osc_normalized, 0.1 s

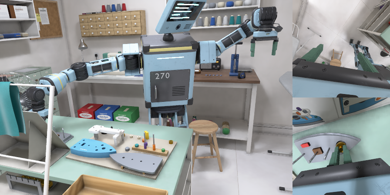R 342 -769 930, 0 0 -100, -42 -91 0, 13. L 315 485 1271, 0 0 -100, 0 -100 0, 110. Base. Camera 1521 -241 1460, -95 5 -31, 7 100 -5

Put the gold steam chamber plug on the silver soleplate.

[0.002, 0.005, -0.015, 0.000, 0.000, 0.000, 1.00, 0.000, 0.000, 0.000, 0.000, 0.000, 0.000, -1.00, 0.000, 0.000, 0.000]
